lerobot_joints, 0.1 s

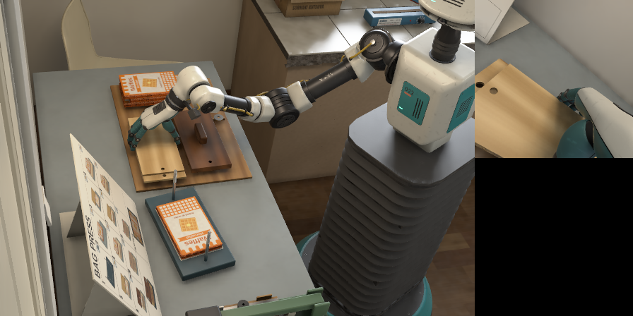R joints 48 24 77 10 -85 16, 627 -448 34, -2 1 -100, 91 -42 -2, 96, tips 16 -17 121, 21 112 121, 4 111 123, -13 111 120, -28 103 103. Torso joints 242. Base. Camera 1463 653 1251, -55 -51 -67, -75 65 12
{"j1.pos": 48.4, "j2.pos": 24.3, "j3.pos": 77.4, "j4.pos": 9.7, "j5.pos": -85.1, "j6.pos": 16.3, "grip.pos": 100, "thumb_x.pos": 15.6, "thumb_y.pos": -16.9, "thumb_z.pos": 120.6, "index_x.pos": 21.0, "index_y.pos": 111.5, "index_z.pos": 121.0, "middle_x.pos": 4.0, "middle_y.pos": 110.6, "middle_z.pos": 123.0, "ring_x.pos": -12.8, "ring_y.pos": 110.7, "ring_z.pos": 120.1, "little_x.pos": -27.9, "little_y.pos": 103.2, "little_z.pos": 102.9, "t1.pos": 241.9, "forward.pos": 0.0, "left.pos": 0.0, "turn_left.pos": 0.0}

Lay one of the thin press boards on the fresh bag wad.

{"j1.pos": 48.6, "j2.pos": 24.4, "j3.pos": 77.8, "j4.pos": 9.8, "j5.pos": -85.6, "j6.pos": 16.3, "grip.pos": 100, "thumb_x.pos": 15.3, "thumb_y.pos": -8.4, "thumb_z.pos": 123.0, "index_x.pos": 20.9, "index_y.pos": 104.9, "index_z.pos": 123.3, "middle_x.pos": 4.0, "middle_y.pos": 107.9, "middle_z.pos": 123.7, "ring_x.pos": -12.8, "ring_y.pos": 107.8, "ring_z.pos": 121.0, "little_x.pos": -27.9, "little_y.pos": 103.2, "little_z.pos": 103.0, "t1.pos": 241.8, "forward.pos": 0.0, "left.pos": -0.1, "turn_left.pos": 0.0}
